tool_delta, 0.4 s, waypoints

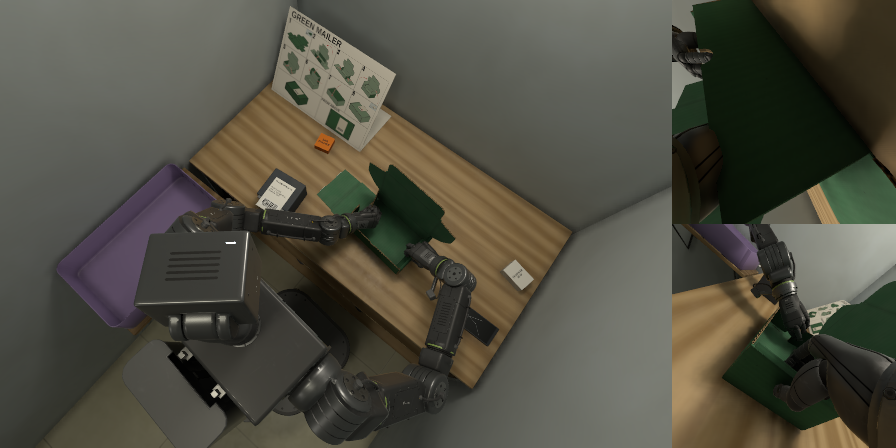R 238 1150 273, -15 97 17, -63 -23 74, 8, tips 9 29 102, 16 49 104, 2 50 104, -9 36 47, -18 35 43. L 126 1168 441, 30 47 83, -93 -4 36, 0, tips 10 -32 103, 15 -42 104, 5 -42 105, -8 -36 47, -18 -35 43. Base. Camera 1223, 1 95 32, 100 -1 0

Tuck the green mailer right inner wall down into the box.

R499501497491500500492t511536477i501484493m503486493r500500501l500500500 L503501505500494496500t506472485i502513494m499513492r499500500l501501501 B500500500
